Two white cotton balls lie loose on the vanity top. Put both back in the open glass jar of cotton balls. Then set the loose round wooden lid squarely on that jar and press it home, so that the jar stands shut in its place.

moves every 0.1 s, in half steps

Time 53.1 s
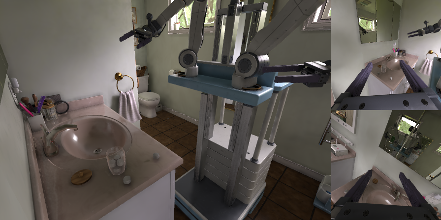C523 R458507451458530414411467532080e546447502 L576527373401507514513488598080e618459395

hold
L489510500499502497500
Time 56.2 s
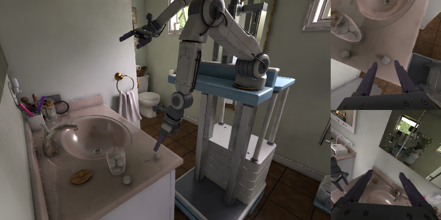C523 R458507451458530414411467532080e546447502 L491612402464592516541500591049e532483400

L499522502
L497544503
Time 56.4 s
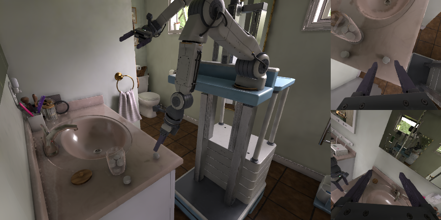C523 R458507451458530414411467532080e546447502 L491613402464592516541500591049e531484400

L494562504
L490564505
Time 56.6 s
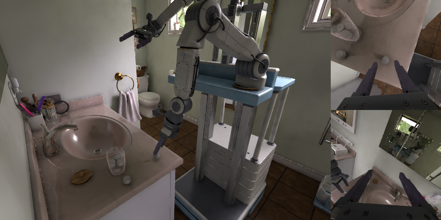C523 R458507451458530414411467532080e546447502 L491619402464592516541500591049e529488399

L490558505
L487546506
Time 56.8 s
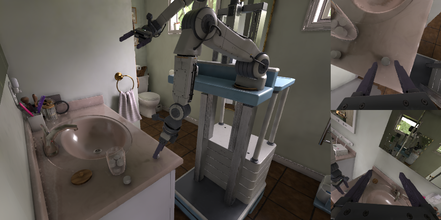C523 R458507451458530414411467532080e546447502 L490624402464592516541500591049e526494399

L490528503
hold
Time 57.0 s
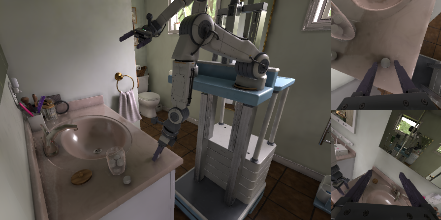C523 R458507450458530414411467532080e546447502 L489627403464592516541500591049e525497399

hold
hold
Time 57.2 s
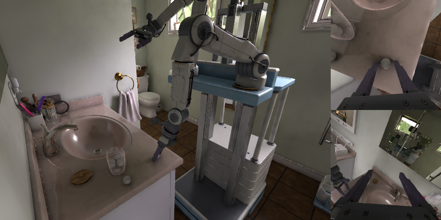C523 R458507450458530414411467532080e546447502 L489628403464592516541500591049e524497399

L500498500502500501460
L500498500502500501460
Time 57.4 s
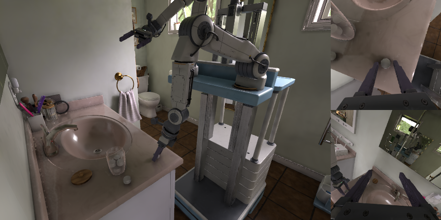C523 R458507451458530414411467532080e546447502 L489628403464592517541500591030e524497399

L500500500500500500460
L500500500500500500490
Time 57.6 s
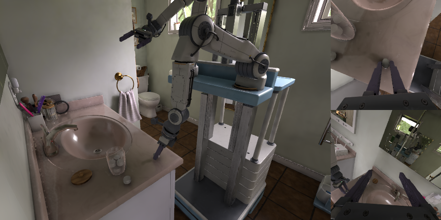C523 R458507451458530414411467532080e546447502 L489628403464592517541500591019e525497398

L499500502500500500490
L500500500500500500491
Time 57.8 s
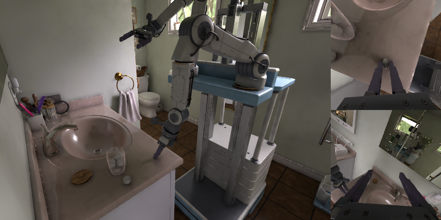C523 R458507451458530414411467532080e546447502 L489628403464592517541500591018e525497398

L500500500500500500491
L500500500500500500492
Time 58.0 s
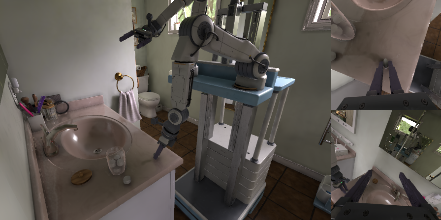C523 R458507451458530414411467532080e546447502 L489628403464592517541500591013e524497398

L500500500500500500493
L500500500500500500494
L502500501500500500494
hold
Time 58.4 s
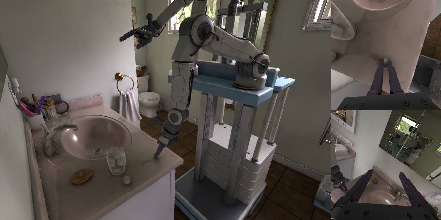C523 R458507451458530414411467532080e546447502 L489628403463592517541500591012e525497398

hold
hold
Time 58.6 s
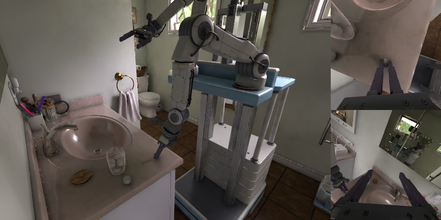C523 R458507451458530414411467532080e546447502 L489628403463592517541500591012e525497398

L492478497
L482454491
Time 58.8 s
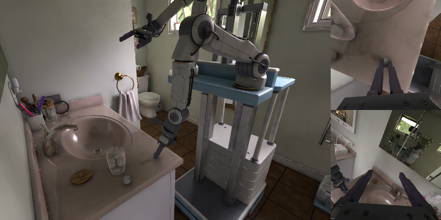C523 R458507450458530414411467532080e546447502 L488626403463592517541500591012e525497398

L457430482
L439420476500498500500
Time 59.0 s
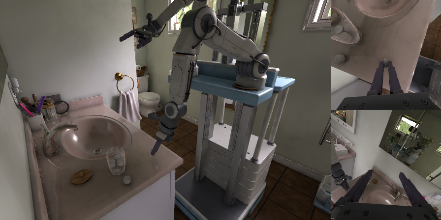C523 R458507451458530414411467532080e546447502 L486621402463592517541500591012e527492399

L424416470500496500500
L419418466
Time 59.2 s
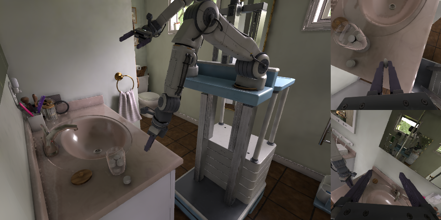C523 R458507451458530414411467532080e546447502 L477612399463591516540500592012e528488401

L410426461498494499500
L401436458
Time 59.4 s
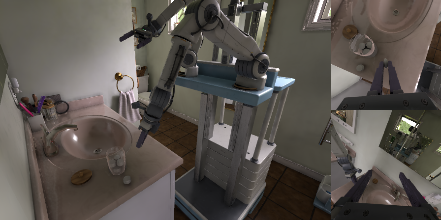C523 R458507451458530414411467532080e546447502 L469605395463592515539500592012e529486402

L396452454499494497500
L396470454499494497500
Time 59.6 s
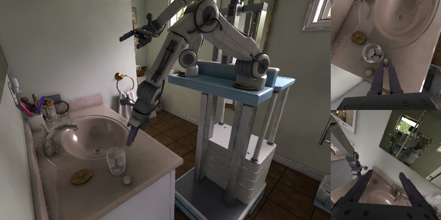C523 R458507451458530414411467532080e546447502 L462602392463592515538500592012e528487402

L411486459
L430494470500494500500
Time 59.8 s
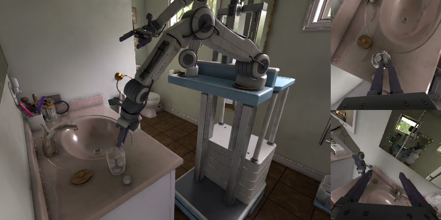C523 R458507451458530414411467532080e546447502 L452600388464592514536500593012e526492402

L459498483
L481500493
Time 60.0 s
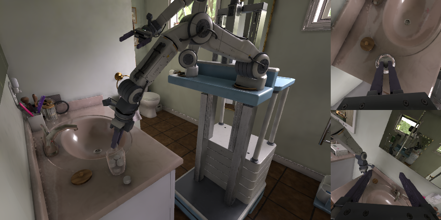C523 R458507451458530414411467532080e546447502 L449600386464592514535500594012e524495401

hold
hold
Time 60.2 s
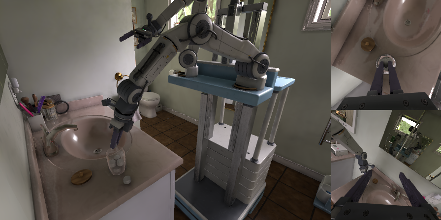C523 R458507451458530414411467532080e546447502 L448600386463592514535500594012e524496401

L498520499
L494538500
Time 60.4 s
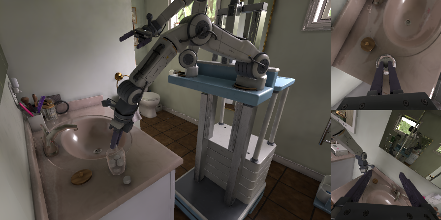C523 R458507451458530414411467532080e546447502 L448601386463592514535500594012e524496401

L491554501
L491554501
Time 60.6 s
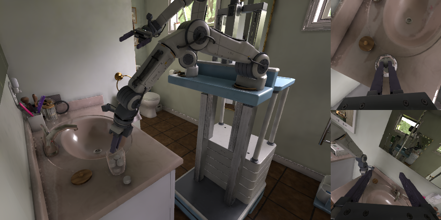C523 R458507451458530414411467532080e546447502 L447607386464592514535500594012e522500401

L493550502
L493542502
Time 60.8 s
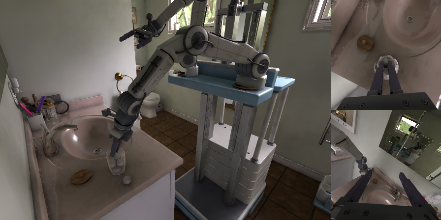C523 R458507451458530414411467532080e546447502 L446611386464592514535500594012e521504400

L496528501
L498512499500500500520
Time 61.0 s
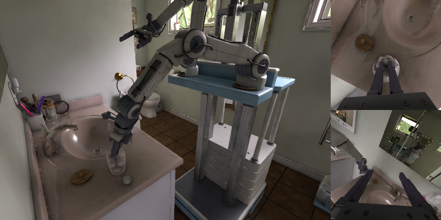C523 R458507451458530414411467532080e546447502 L446614386464592514535500594017e520507400

L500502500
hold
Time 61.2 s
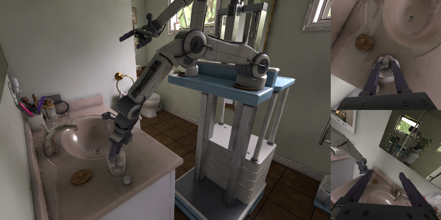C523 R458507451458530414411467532080e546447502 L446614386464592514535500594032e520507400

hold
hold
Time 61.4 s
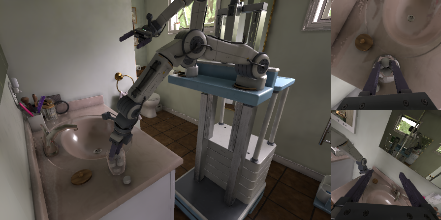C523 R458507451458530414411467532080e546447502 L446614386464592514535500594032e520507400

hold
hold
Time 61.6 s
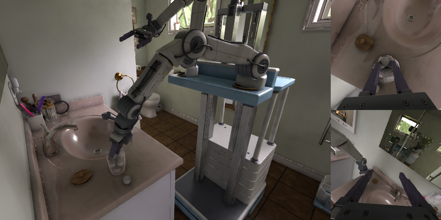C523 R458507451458530414411467532080e546447502 L446614386464592514535500594032e520507400

L504478499
L507454498
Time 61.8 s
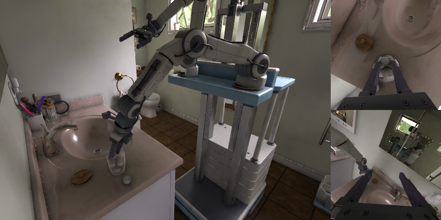C523 R458507450458530414411467532080e546447502 L446612386464592514535500594032e520506400

L510432495
L515430493
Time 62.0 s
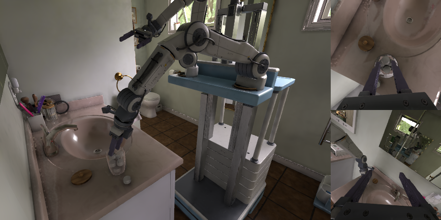C523 R458507451458530414411467532080e546447502 L447607386463592514535500594032e522501400

L529448472499492502500
L547474453501484504500
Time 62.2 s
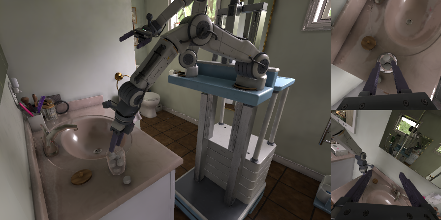C523 R458507451458530414411467532080e546447502 L450601384462592513532500595032e524496400

L559508436501480504500
L561534431501478504516
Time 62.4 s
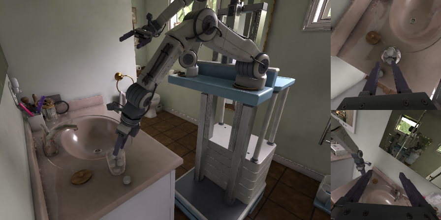C523 R458507450458530414411467531080e546447502 L454601379461591511528500596032e527493397

L555552437501480504500
L547560447501484503500
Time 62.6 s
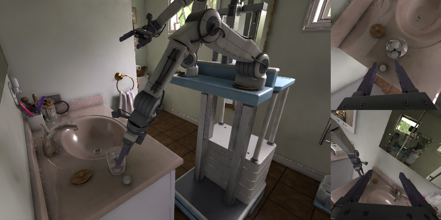C523 R458507451458530414411467532080e546447502 L460607372458590508520500598048e529494394

L535552462501488503500
L524540475499492502500
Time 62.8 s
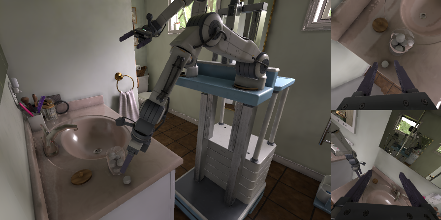C523 R458507451458530414411467532080e546447502 L462611369458590508518500598048e529497391

L514522486
L506510494500498500500
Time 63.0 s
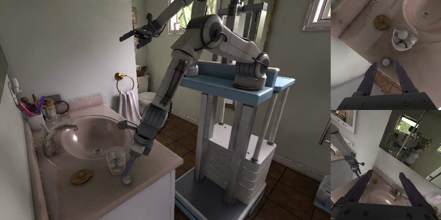C523 R458507451458530414411467532080e546447502 L464613368457590506516501599048e529498389

hold
hold
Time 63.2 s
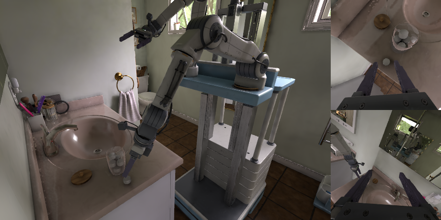C523 R458507450458530414411467532080e546447502 L464614368457590507516500599048e529499389

hold
L497520501
L495542502
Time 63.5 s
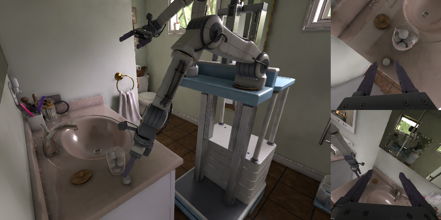C523 R458507450458530414411467532080e546447502 L464614368457590507516500599048e529499389

L490560503
L489560502
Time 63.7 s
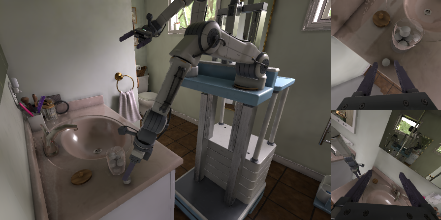C523 R458507450458530414411467532080e546447502 L464618368457590507516500599048e528503388

L487552502
L485542501
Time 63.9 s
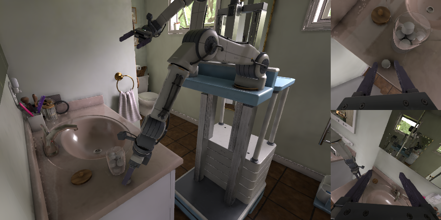C523 R458507451458530414411467532080e546447502 L462624368457590507516500599048e526508388

L489526502500498500500
hold
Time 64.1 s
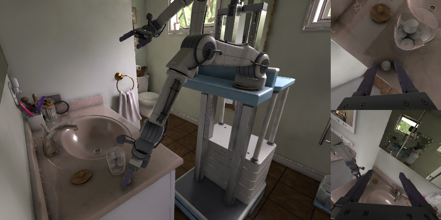C523 R458507451458530414411467532080e546447502 L461627368457590507515500599048e525511388

hold
hold
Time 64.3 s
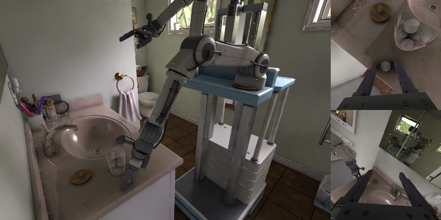C523 R458507451458530414411467532080e546447502 L461628368457590506515500599048e525512388

L501500498500500500460
L501498498500500500460
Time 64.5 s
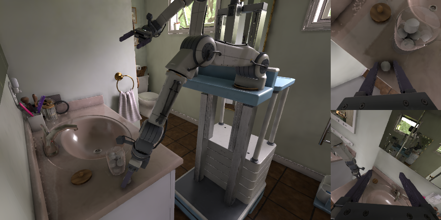C523 R458507451458530414411467532080e546447502 L461628368457590506515500599030e525512388

L500500500500500500460
L500500500500500500490
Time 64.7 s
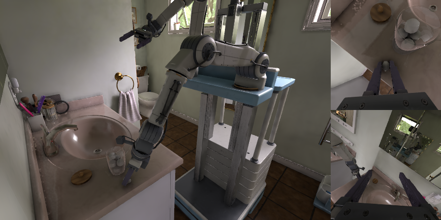C523 R458507451458530414411467532080e546447502 L461628368457590506515500599019e525512388

L500500500500500500490
L500500500500500500492
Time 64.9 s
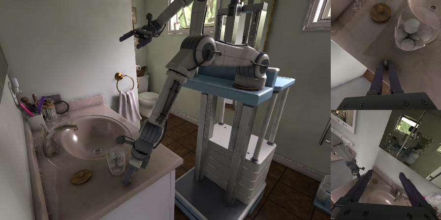C523 R458507451458530414411467532080e546447502 L461628368457590506515500599013e525512388

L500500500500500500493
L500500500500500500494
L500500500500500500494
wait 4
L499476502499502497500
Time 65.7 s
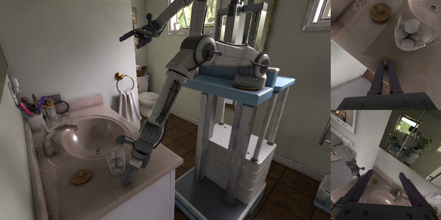C523 R458507451458530414411467532080e546447502 L461628368457590506515500599012e525512388

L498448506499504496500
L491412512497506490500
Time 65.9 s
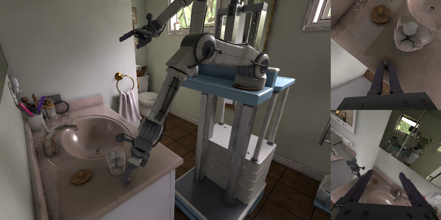C523 R458507450458530414411467532080e546447502 L461624368458591506516500599013e526509389

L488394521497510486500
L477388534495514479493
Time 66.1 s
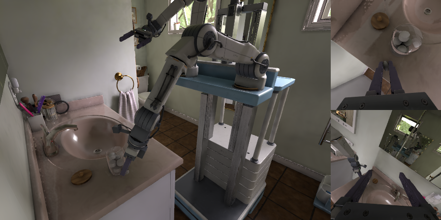C523 R458507450458530414411467532080e546447502 L460618369460592506517501598015e526502391

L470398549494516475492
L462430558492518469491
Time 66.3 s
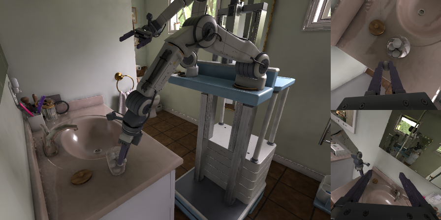C523 R458507451458530414411467532080e546447502 L457605374468595507523501597018e526497396

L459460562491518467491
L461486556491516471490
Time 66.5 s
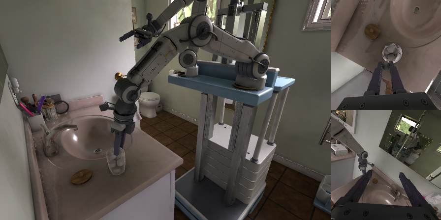C523 R458507451458530414411467532080e546447502 L453601379478597506529501596020e523498401

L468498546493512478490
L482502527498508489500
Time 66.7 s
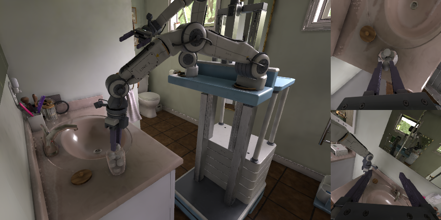C523 R458507451458530414411467532080e546447502 L450600384486599504533501594021e520503404

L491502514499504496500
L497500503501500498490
